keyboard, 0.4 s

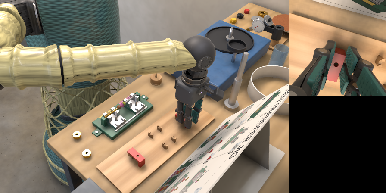R 133 653 606, 0 100 1, -71 0 -70, 19. Camera 697, 1 68 73, 100 -1 0

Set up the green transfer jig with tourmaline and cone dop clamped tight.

> a6 r44 w2 x10
